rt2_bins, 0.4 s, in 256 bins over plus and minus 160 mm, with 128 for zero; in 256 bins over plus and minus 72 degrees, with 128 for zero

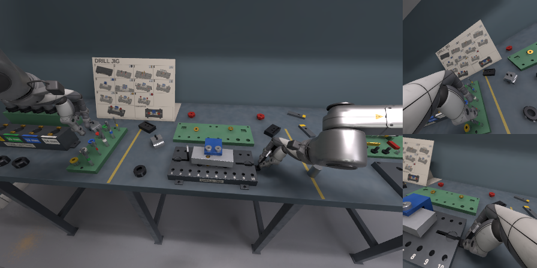R 502 -174 44, -1 44 -90, 100 -4 -4, 0, tips 17 39 134, 17 59 135, 7 49 69, -11 46 61. L 462 380 192, 0 0 -100, -97 -23 0, 6, tips 16 -34 134, 17 -67 135, 7 -47 80, -11 -43 71. Base. Head 5 40. Camera 138 8 466, 76 7 -65, 9 -100 0

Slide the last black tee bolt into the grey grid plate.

0 130 129 127 126 128 128 255 128 128 128 128 128 128 128 128 128 128 128 128 128 128 128 128 128 128 239 128 128 128 128 128 128 128 128 128 128 128 128 128 128 128 128 128
